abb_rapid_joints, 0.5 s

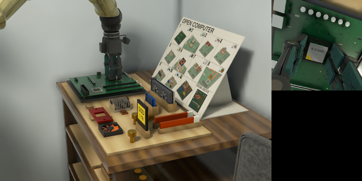R joints 126 -4 21 76 -19 -52 55, 873 -4 56, 0 -1 -100, -46 -89 0, 46. Torso joints 591. Camera -215 -1078 544, 71 62 -35, 66 -76 -1
MoveAbsJ [125.8,-3.6,20.9,76.5,-19.3,-52.2,54.9], vmax, fine, tool0;
g_MoveTo 45.9;
Set_torso [590.6];

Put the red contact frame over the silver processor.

MoveAbsJ [127.8,-3.2,21.4,76.9,-19.1,-53.7,53.9], vmax, fine, tool0;
g_MoveTo 47.4;
